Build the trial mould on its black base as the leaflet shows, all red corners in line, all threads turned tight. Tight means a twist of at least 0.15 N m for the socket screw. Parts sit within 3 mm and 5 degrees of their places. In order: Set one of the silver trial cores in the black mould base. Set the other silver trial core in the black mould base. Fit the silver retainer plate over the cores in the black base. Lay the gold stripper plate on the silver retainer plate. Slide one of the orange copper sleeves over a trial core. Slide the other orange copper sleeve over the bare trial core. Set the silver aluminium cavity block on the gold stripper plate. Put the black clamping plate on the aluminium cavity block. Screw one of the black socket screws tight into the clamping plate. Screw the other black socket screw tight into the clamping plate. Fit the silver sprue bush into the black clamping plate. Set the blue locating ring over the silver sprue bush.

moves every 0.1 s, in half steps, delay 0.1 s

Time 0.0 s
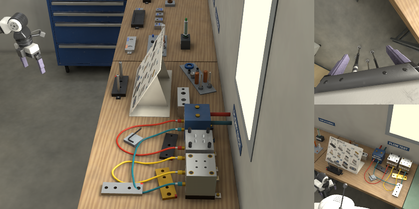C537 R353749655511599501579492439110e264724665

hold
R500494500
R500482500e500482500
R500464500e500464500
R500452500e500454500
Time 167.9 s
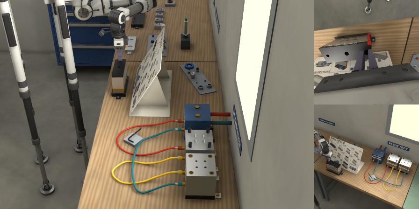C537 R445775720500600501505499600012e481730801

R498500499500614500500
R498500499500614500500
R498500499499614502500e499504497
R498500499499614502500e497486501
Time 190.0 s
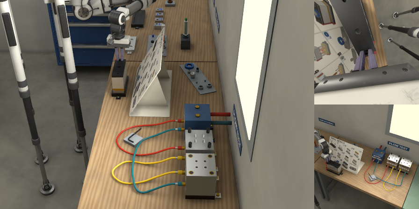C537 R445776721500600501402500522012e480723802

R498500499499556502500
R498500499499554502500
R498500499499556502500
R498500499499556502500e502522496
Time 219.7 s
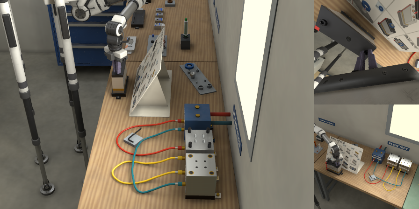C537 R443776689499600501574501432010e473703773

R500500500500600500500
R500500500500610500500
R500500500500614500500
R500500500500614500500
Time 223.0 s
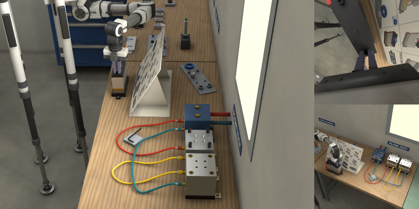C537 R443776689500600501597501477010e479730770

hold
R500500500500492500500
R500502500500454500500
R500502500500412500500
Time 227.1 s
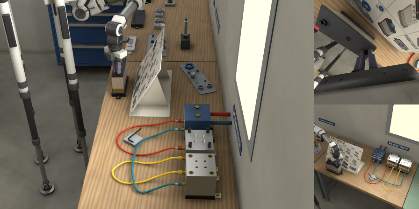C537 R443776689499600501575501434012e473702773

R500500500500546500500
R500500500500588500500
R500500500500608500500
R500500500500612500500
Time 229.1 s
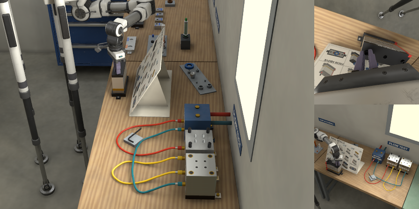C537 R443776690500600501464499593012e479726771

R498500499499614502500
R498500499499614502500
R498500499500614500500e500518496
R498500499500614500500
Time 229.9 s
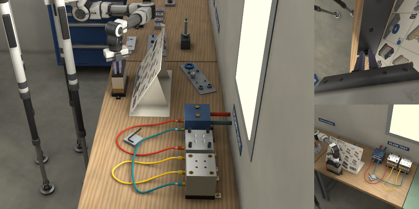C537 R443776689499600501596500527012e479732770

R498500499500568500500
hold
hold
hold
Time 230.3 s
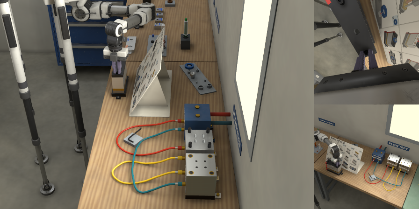C537 R443776689500600501597501477012e479733770

R500500500500500500510
R500500500500500500509
hold
hold
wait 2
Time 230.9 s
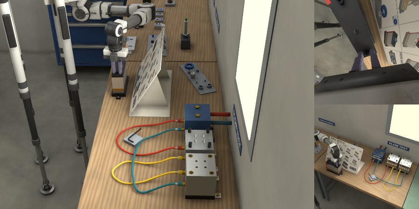C537 R443776689500600501597501477021e479733770

R500500500500474500500
R500500500500430500500e499466506
R500500500500398500500
R500498500500386500500
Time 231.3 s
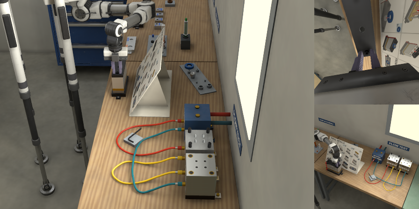C537 R443776689500600501600500509021e479730770

R500500500500384500500
R500500500500384500500
R500500500500386500500
R500500500500386500500
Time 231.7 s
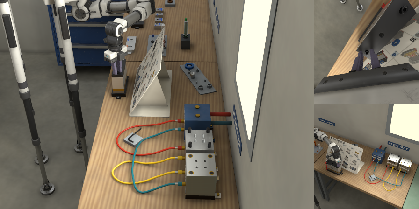C537 R443776689500600501560500580021e479725771

R500500500500386500500
R500500500500384500500
R500500500500384500500
R500500500500384500500
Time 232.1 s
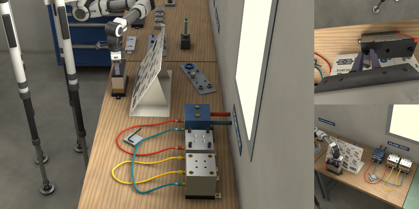C537 R443776689500600501480499598021e478720772

R500500500500386500500e498484504
R500500500498386499500e501496503
R500500500498386499500
R500500500500384500500
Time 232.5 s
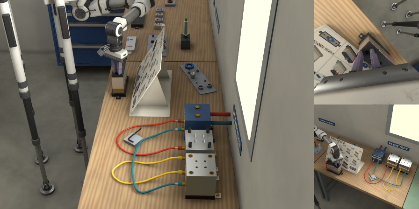C537 R443776689500600500414499551021e478717772

R500500500500384500500
R500500500500384500500
R499500502500386500500
R500500500500386500500
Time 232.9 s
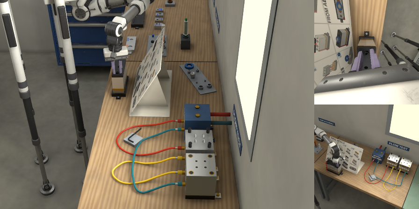C537 R443776689500600501405500470021e477712772

R500500500500386500500
R500498500500384500500e496488500
R500498500500384500500e502506501
R500500500500384500500e504514500
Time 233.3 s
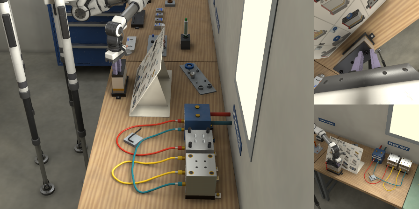C537 R443776689499600501458501409021e475707772

R500500500500410500500
R500500500500456500500
R500500500500488500500
hold
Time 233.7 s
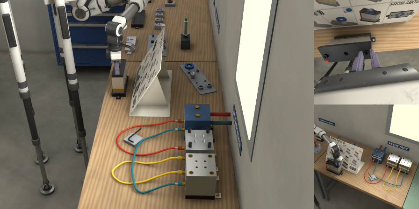C537 R443776689499600501508501400021e475708773

hold
R500500500500500500479
hold
hold
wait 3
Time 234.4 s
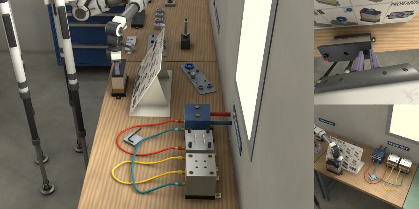C537 R443776689499600501509501400013e475708773

hold
hold
R500500500500524500500
R500500500500566500500
R500500500500596500500
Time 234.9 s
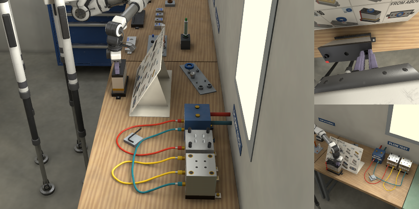C537 R443776690499600501502501400012e475708773

R500500500500604500500e510534498
R498500499500606500500
R498500499500608500500
R498500499499608502500
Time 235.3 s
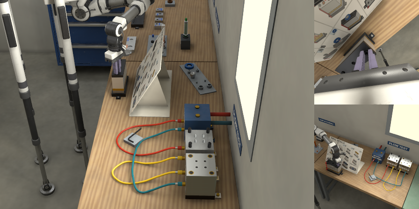C537 R443776690500600501435501424012e477714772

R498500499499606502500
R498500499500596500500
R498500499500576500500
R498500499500562500500
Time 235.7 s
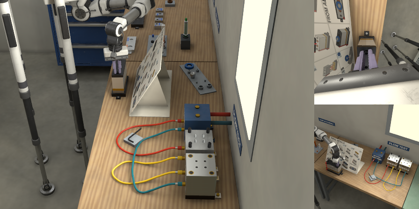C537 R443776690500600501401500488012e478718772

R498500499499558502500
R498500499499556502500
R498502499500556500500
R498502499500556500500
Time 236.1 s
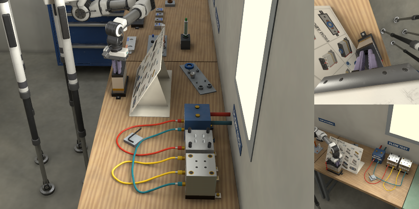C537 R443776690499600501405499532012e479721772

R498502499500556500500
R498502499499556502500
R498502499499556502500e503518499
R498502499500554500500
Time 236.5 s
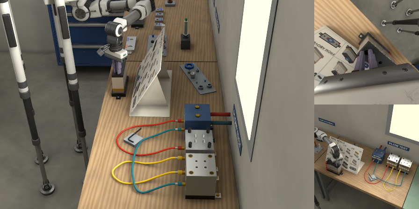C537 R443776690499600501426499567012e479723772

R498502499500554500500
R500502500500556500500
R500502500500556500500
R500502500500556500500
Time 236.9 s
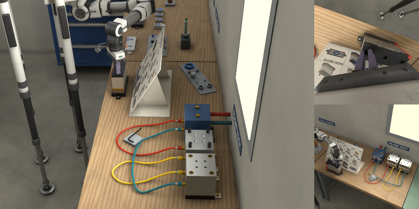C537 R443776689499600500458499591011e479725771

R500500500500556500500
R500500500500548500500
R500500500500494500500
hold
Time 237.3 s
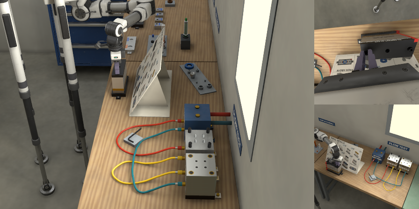C537 R443776690499600501495499600011e479726771

R500500500500486500500
hold
hold
R500500500500504500500
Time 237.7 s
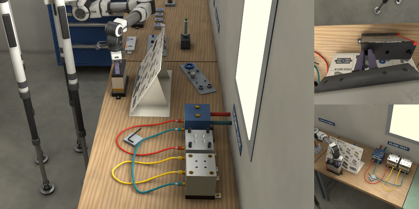C537 R443776689499600501485499599010e479726771

R500500500500510500500
R500500500500514500500
R500500500500512500500
R500500500500508500500
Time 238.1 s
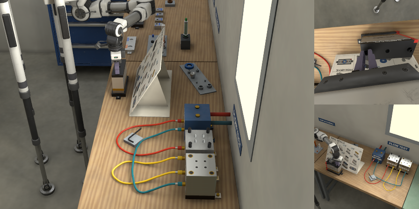C537 R443776690499600501491499600011e479726771

hold
hold
R500500500500502500535
hold
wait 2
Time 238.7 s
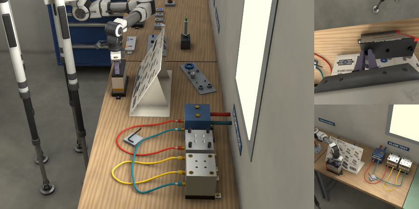C537 R443776690499600501493499600011e479726771

hold
hold
hold
hold
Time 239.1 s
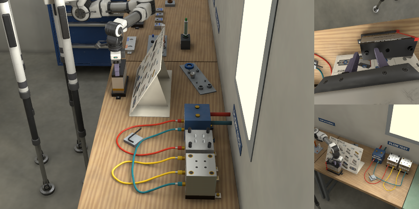C537 R443776690499600501494499600046e479726771

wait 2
R500498500
R500488500
R504474500500498500500
R520462506498490499500
R537454511496482495500
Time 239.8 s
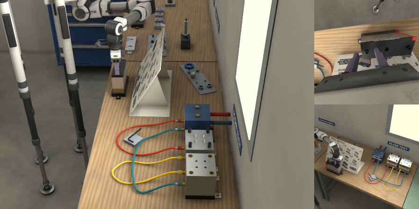C537 R443774689499600500493499600046e479725771

R558446515492472494500
R572438517488466493500
R585430520482458491500
R593428521477452488500e500474570
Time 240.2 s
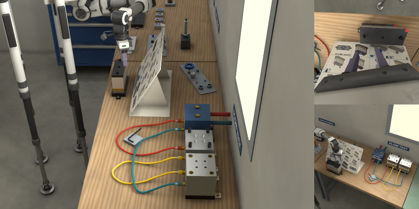C537 R455762692503600495475506597046e480719780

R599428522473448486500
R602428522471446487500
R603432523470444489500
R604436525471442491500
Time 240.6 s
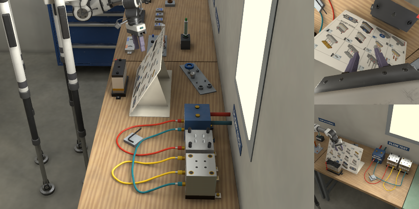C537 R475747697517597481443526578046e479713794

R608444527476442494500
R611454529479442500500e493492526
R612478532482442504500e498504517
R611502533483442507500
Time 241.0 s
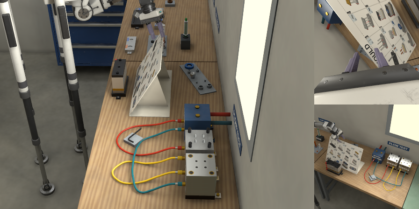C537 R498735703531592474418539542046e477710803

R601534535484442510500
R591560538485442512500
R581580540484444517500
R573588541484446518500
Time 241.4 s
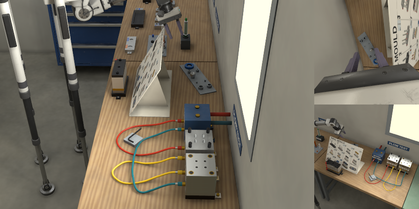C537 R519741711534591477406535499046e477714807

R564596538481448519500
R556600536480448517500e504572527
R545604530478452516500
R535606523479456514500
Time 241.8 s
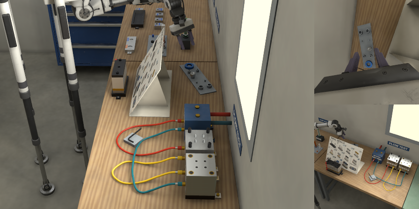C537 R533761719530593478411519459046e479727812

R525600517481462510500
R517588511485470508500
R511572506488478505500
R505556503491482504500
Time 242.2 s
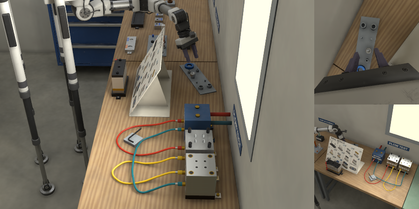C537 R539782723529592474425505434046e478741816

R502540501492488503500
R500528500496492500500
R500516500
R500508500500498500500
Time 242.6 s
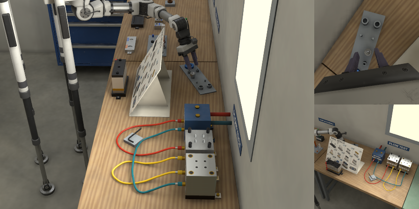C537 R540791723530591472433500426046e477747817

hold
R500502500
hold
hold
hold
